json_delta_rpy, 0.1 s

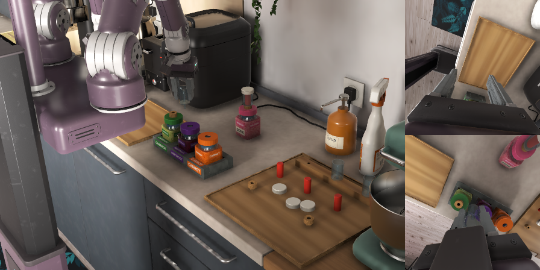R 430 107 189, 11 7 -99, 62 -78 1, 33. L 323 380 179, -1 -1 -100, 99 16 -1, 69. Base. Camera -495 -1311 914, 51 73 -46, 81 -59 -5

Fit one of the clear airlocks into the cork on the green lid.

{"right": {"position": {"x": -4.8, "y": 9.0, "z": -4.5}, "rotation": {"roll": 0.3, "pitch": 0.0, "yaw": 1.5}, "grip": 0.30}}
